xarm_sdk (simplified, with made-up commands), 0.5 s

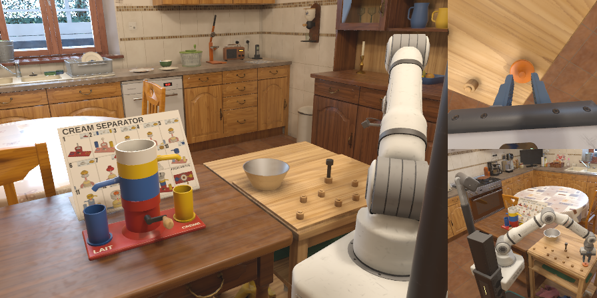R 378 -559 59, 0 1 -100, 41 -91 -1, 28. Base. Camera -256 676 582, 75 -57 -33, -61 -79 -3
arm.set_servo_cartesian([378.0, -558.6, 58.9, -179.6, -0.1, 24.1])
arm.set_gripper_position(217)
base.move(0.0, 0.0, 0.0)

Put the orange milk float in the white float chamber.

arm.set_servo_cartesian([378.1, -558.5, 35.8, -179.6, 0.0, 23.6])
